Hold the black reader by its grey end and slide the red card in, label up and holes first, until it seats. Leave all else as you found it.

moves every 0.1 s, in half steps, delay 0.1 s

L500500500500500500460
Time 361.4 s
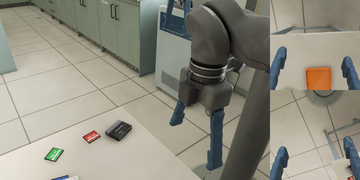C533 R537564453500600500540500408124e532517534 L530590337500600500540500408124e605541303

L491504505499500503460
L477508512498502505460
L452516525497504508500
L427526536496506514460
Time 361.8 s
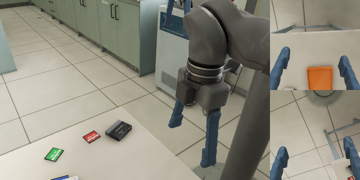C533 R537564453500600500540500408124e532517534 L527592339498600499539500408085e603542304

L409532546493508517468
L398534551492508520500
L396534555493508522500
L395536553493508522500
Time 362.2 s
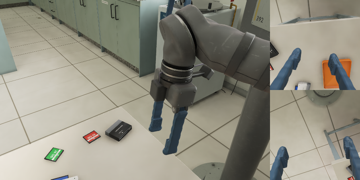C533 R537564453500600500540500408124e532517534 L510598348487599496534501406053e591548313

L395536553492508523500
L395536553492508524500
L395534553492508524500
L395534553492510524500
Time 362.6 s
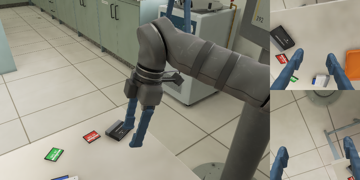C533 R537564453500600500540500408124e532517534 L491604357475597493530501404053e581555324

L396532552492510523500
L401532552493508522500
L406532549493508522500
L409530546493508522500
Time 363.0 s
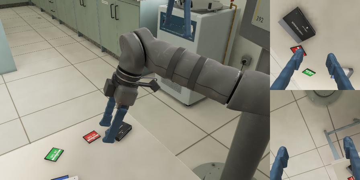C533 R537564453500600500540500408124e532517534 L476609366465593492525501403053e574559333

L421524539494506519500
L439518530496504514500
L463512520497502511500
L482506509498502505500
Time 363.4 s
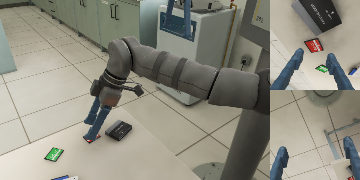C533 R537564453500600500540500408124e532517534 L463614373456589490522500402053e568561344

hold
hold
L499500498499500503500
L499506498497500508500
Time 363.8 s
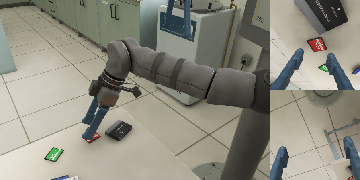C533 R537564453500600500540500408124e532517534 L462614374454588490521500402053e567562346

L499512498498500513500
L502522499496500518500
L501526497495500521500
L500524500498500517500
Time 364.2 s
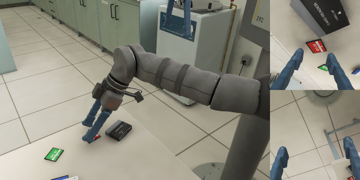C533 R537564453500600500540500408124e532517534 L462617373446583488521500402053e571566343

L500518500
hold
hold
hold
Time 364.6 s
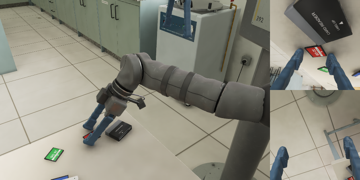C533 R537564453500600500540500408124e532517534 L462619373443581488521500402053e572568342

L500502500500500500489
hold
hold
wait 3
L500502500500502500500
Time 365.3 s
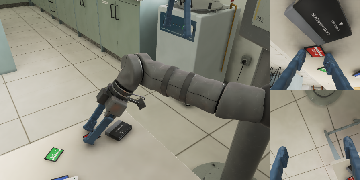C533 R537564453500600500540500408124e532517534 L462619373443581488521500402042e573568341

L500502500500506500500
L499502503500514500500
L499502503500526500500
L499502503500536500500
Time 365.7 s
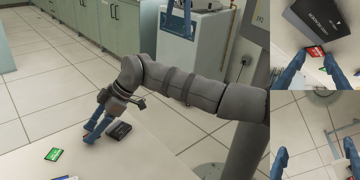C533 R537564453500600500540500408124e532517534 L462619373442581491516500401042e573568341

L501502502500542500500
L499502503500546500500
L499502503500546500500
L499502503500546500500
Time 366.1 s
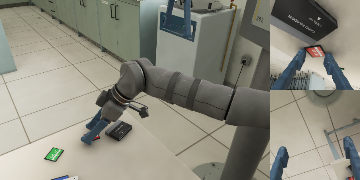C533 R537564453500600500540500408124e532517534 L461619374442581508487500401042e576567336

L502502504500546500500
L504502503500546500500
L504502503500546500500
L501502502500546500500
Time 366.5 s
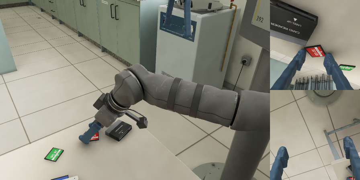C533 R537564453500600500540500408124e532517534 L462619375446581524460500409042e577566334

L499502503500546500500
L500502504500546500500
L502502504500544500500
L503502505500544500500
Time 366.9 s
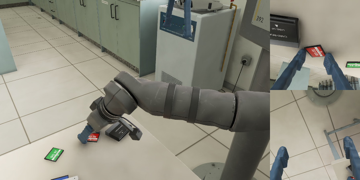C533 R537564453500600500540500408124e532517534 L462619375455581538436500423042e574565337

L501502506500544500500
L500502504500544500500
L502502504500536500500
L502502504500526500500
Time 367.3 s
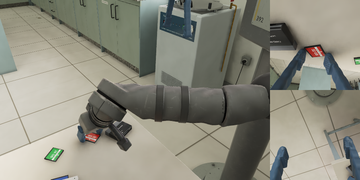C533 R537564453500600500540500408124e532517534 L463619376467581549418501443042e568562345

L501502502498514501500
hold
L500502500500502500500
hold
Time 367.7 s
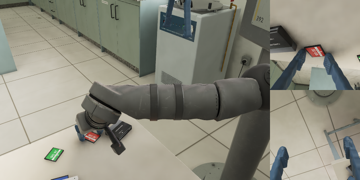C533 R537564453500600500540500408124e532517534 L463619376470581550414500448042e566560348

hold
hold
R495508498494502501460 L500494500500498500504
R486516496487506500460 L499486498500496500500
R476530492476512501460 L498478496498488501500
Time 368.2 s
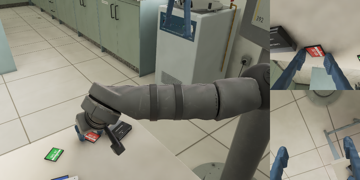C533 R536565453500600499539499408124e532517535 L463619376470581551414500448042e566560348

R467540488467516502500 L497478495498480501500
R459548487461518503460 L496484493500468500500
R459546487461518503460 L495492496502464499500
R472532490471512502460e527538551 L498498496502472499500
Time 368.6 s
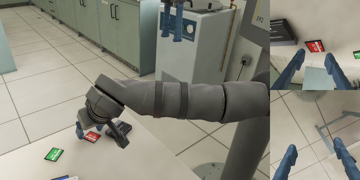C533 R530572451498598478530480407066e536533547 L462616375463581545423500437046e571562340

R486516494485506501462e518486534 L499498498
Re511450521
R500500500e509438513
R501498502500500500500e510434511
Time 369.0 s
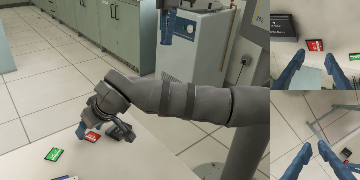C533 R527575450496595470527472408014e539530551 L462615375459581542429500430046e572563339

Re511432508
Re512432505
Re513432502
R493508499494504501500e515456512 L499500498500494500470
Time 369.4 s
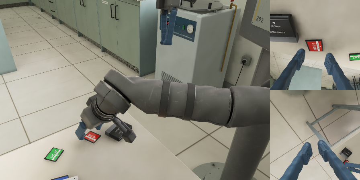C533 R528575450496595470527472408014e540519552 L462615375459581542429500430046e572563339

R478524493480510501500e519504533 L497500495500478500500
R468538490467516502500 L496498493498466501500
R459546487460518501500 L495496496500458500500e519498472
R458548488458518502500 L496496493500456500500
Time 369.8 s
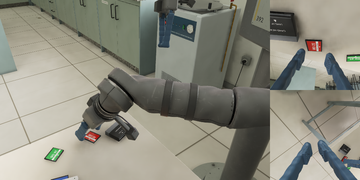C533 R524580448493591458521460411014e545520559 L461615374453581535439500420034e574563335

R457548487458520502500 L496496493501456502500
R458548488457520505500 L495498491501456502500
R457546487457520505500 L496498493500456500500
R456546489457520505500 L495498491500456500500
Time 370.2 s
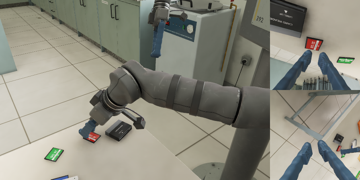C533 R516588446485577438512439422014e551532567 L461615373445581521463500407016e576563333

R455546488456520503500 L495498491500456500500
R456546489456520503500 L497498490500456500500
R456548489457520505500 L498498492500456500500
R454548490457520505500 L498498492500456500500
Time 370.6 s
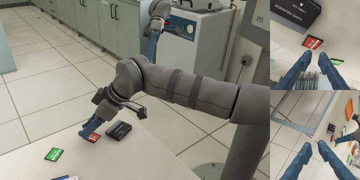C533 R508596444475558423505421439014e556544570 L460614371442581506490500401016e575563335

R454546490457520505500 L498498492500456500500
R457546491456520503500 L497498490500454500500
R457546491456520503500 L498498492500454500500
R455546492456520503500 L498498492500454500500e475494534
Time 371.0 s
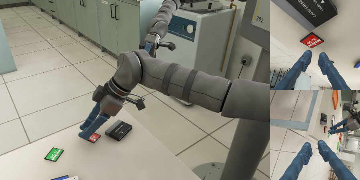C533 R500605442465537414501408461014e560559569 L460614369442581490518500402016e572563339

R453548493457522505500 L498498492500456500500
R455546492459522504500 L500496491498456501500
R459546490461524503500 L500498491500456500500
R466540475466526504500 L500500491499456498500
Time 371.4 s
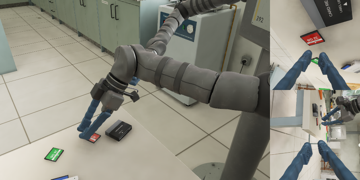C533 R492613440454513412499401485014e566578563 L460614368447581475544501410016e567562346

R483534450475530504500 L500500491499456498500
R498526431485534501500 L501502493498458501500
R508518426493534499500 L501502493498462501500
R512516433497534499500 L499502494500464500500
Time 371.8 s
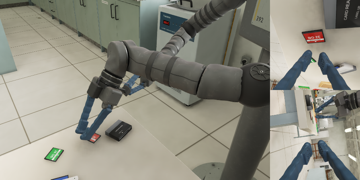C533 R490618430440500420500400500014e582605544 L459614366456581462566500425016e563562356

R513516434500534500500 L500500496500466500500
R516518431502536499500 L500500496500464500500
R515518429501534497500 L502502495498466501500
R513516439501530497500 L500502496498472501500
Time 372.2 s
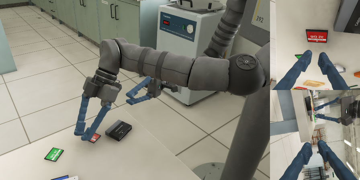C533 R492619419428499431501400501014e604620516 L459614365464581454579500439016e560560363

R510512454501522497500 L501500497499480498500
R507506474
L500500500500496500500
hold
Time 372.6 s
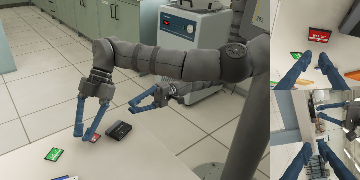C533 R494621410418500442500400500014e619621490 L459614365472581449587500451016e557557371

hold
hold
R500500500500494500500 L500508500
R499500503500488500500 L500516500
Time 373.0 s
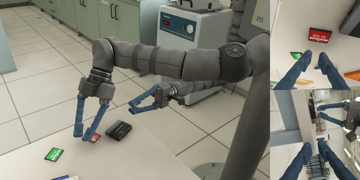C533 R494621410418500442500400500014e619621491 L459614365471581449587500451016e557557371

R499500503501484502500 L500526500
R499500503500484500500 L500530500
R499500503500488500500 L501526502
L503516505500498500500
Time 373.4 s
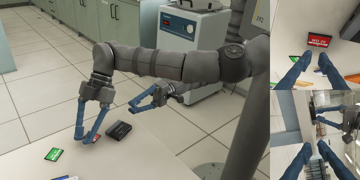C533 R494621410424500435500400500014e611622501 L459619365471581449587500451016e558559373

L505506509
L508504516504496498500
L515504528507494496500
R500500500 L521506543511494494500e499498507
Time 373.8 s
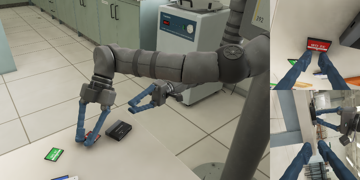C533 R494621410425500434500400500014e610622502 L460620366472581448588500453016e557559374

L525506557513496495500
L527506565514498493500
L529506568514500493500
L527506569516506492500
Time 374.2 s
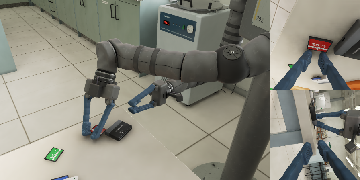C533 R494621410425500434500400500014e610622502 L464620373476584452589500455016e558560374

L522506559512516493500
L514506544511526494500
L509506534509536495500
L509506534508542494500
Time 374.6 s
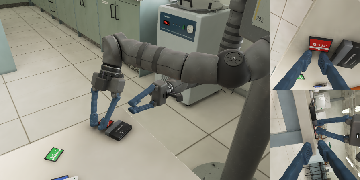C533 R494621410425500434500400500014e610622502 L468620384475589462583500445016e560564371

L511506530506540494500
L519506535508534494500
L530506540509522491500
L542506546511512490500e509512486
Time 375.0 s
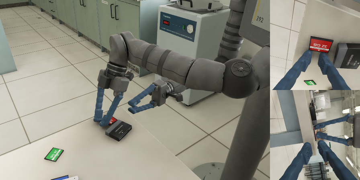C533 R494621410425500434500400500014e610622502 L470620390470591471569500427016e562567366

L539506540511506490500
L532506531509502491500
L521506518
L510506511504500495500
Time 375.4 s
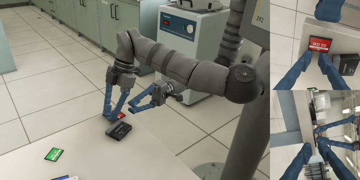C533 R494621410425500434500400500014e610622502 L476620396473593476566500425016e563568365

hold
hold
hold
R498500496 L504504503
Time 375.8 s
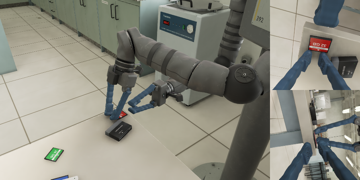C533 R494621410425500434500400500014e610622502 L477620397474594477566500425016e563568365

R494500492 L508504507
R489500488 L513506511
R485500485 L516504514
R486500487 L520506517
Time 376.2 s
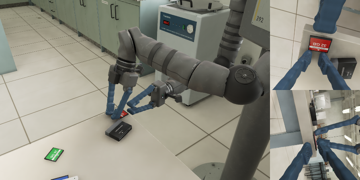C533 R492621409425500434500400500014e609622501 L479620398474594477566500425016e563569364

R490500489 L520506517502498499500
L516506514
L513506511
R498500501500498500500
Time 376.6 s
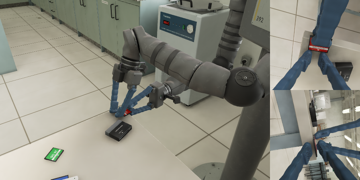C533 R491621407425500434500400500014e607622500 L482620400474594477566500425016e564570364

hold
hold
hold
R500500500500500500486
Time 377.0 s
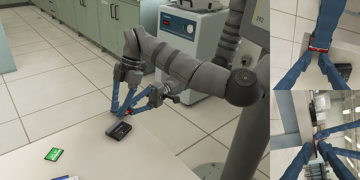C533 R490621407425500433500400500014e606621501 L482620401474594477566500425016e564570364

hold
hold
hold
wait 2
R500500500
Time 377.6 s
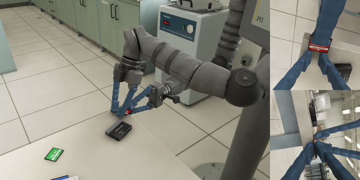C533 R491621407425500433500400500002e606621501 L482620401474594477566500425016e564570364

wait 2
L496494497500504500500
L491484491499508498500
L483466482499516498500
L479452468499524498500
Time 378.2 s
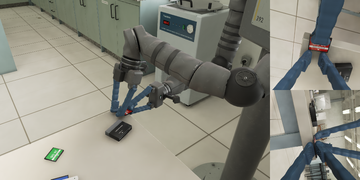C533 R491621407425500433500400500002e606621501 L481619400474594478564500423016e564569364

R500494500 L484450452502534499500
R500486500500498500500 L491456439501540497500
R499474498500496500500 L497464429501544497500
R493468495501492497500 L500466428499544498524
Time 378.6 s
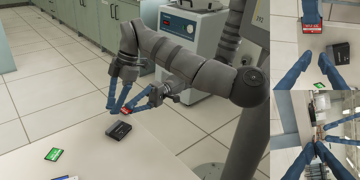C533 R491620407426500433500400500002e606621500 L479612393471594483549499413016e564566357

R480468488506484494500e462494500 L503472433501546497500
R467472481511476492500 L505478445501546497500
R457478475515470490500 L505488463501546497500
R451482472517468489500 L506494481499546498540
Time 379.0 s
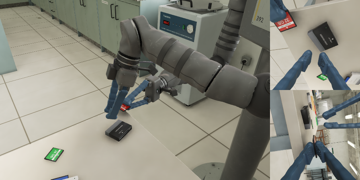C533 R488615406432504427497400497002e600621501 L479606381469595492523499403018e569565346

R448484471518468486500 L507500492499546498540
R449488472518470486500 L506504499501544497532
R459490479515474490500 L505510504500544496500
R470492486511482492500e428460504 L503516510500546496500
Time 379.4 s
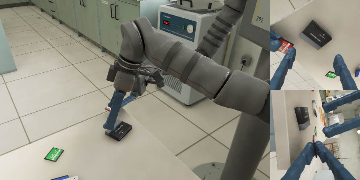C533 R478612400449518416491402485002e573611507 L480606379470595502491499400090e572566341

R484494495507490496500e463478499 L500518513501546497500
L500518513501546497500
L499518512499544498500
R500500500 L500518513499542498500
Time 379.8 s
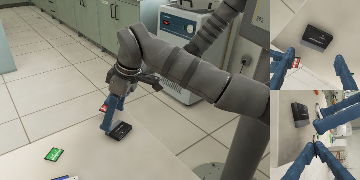C533 R475611399455523414490403480002e569608507 L480609381473596510463499407090e572567342

L501514511501536497500
L501510506502526499500
L500506504500514500500
L501504502500506500500
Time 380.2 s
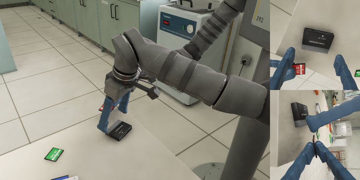C533 R475611399455522414490403480002e569608507 L480612383477596515445500417090e571567343

hold
L500500500
hold
hold
L500506500
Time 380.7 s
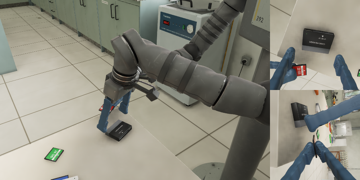C533 R475611399455522414490403480002e569608507 L480612383477596516444500417090e571567343

L500512500
L498522501
L498528501
L500530500
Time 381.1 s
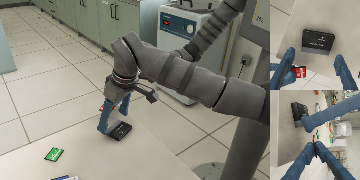C533 R475611399455522414490403480002e569608507 L480615383478596516444500417090e572569344

L500528500
L500522500
L500516500
L500510500
